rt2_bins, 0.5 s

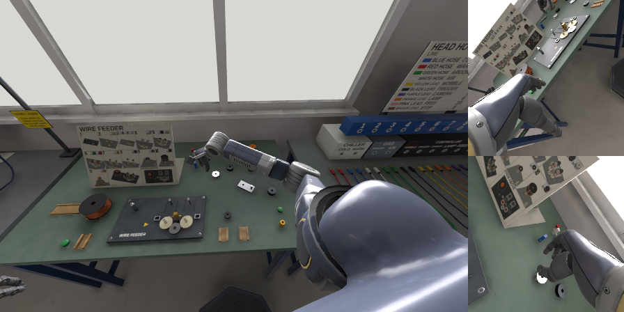R 613 -189 92, 1 0 -100, 99 15 1, 16, tips 15 25 124, 15 69 125, 6 43 74, -10 40 66, -21 39 60. L 403 438 133, 0 0 -100, -62 78 0, 96, tips 15 12 123, 21 -106 124, 4 -106 125, -13 -107 122, -28 -104 102. Base. Head -32 43. Camera 104 -43 647, 62 -38 -69, -52 -85 0

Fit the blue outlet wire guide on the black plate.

0 197 138 124 129 130 65 212 128 128 128 128 128 128 128 128 128 128 128 128 128 128 128 128 128 128 128 128 128 0 128 128 128 128 128 128 128 128 128 128 128 128 128 128 128 128 128 128 128 128
